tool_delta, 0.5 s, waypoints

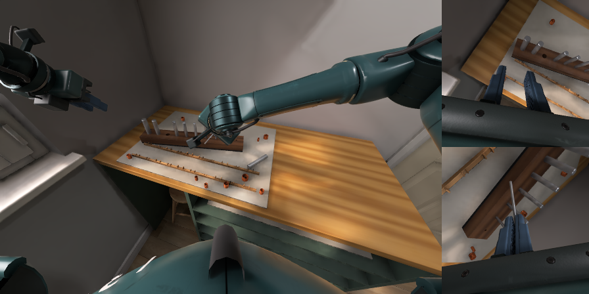R -19 296 405, -14 71 69, -76 -53 38, 3. L -339 184 368, 1 77 64, 100 -1 -1, 29. Base. Head 1 42. Camera 418, 0 67 74, 100 0 0

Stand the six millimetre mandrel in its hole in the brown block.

R422462504525488434497 L500500500 B500500500
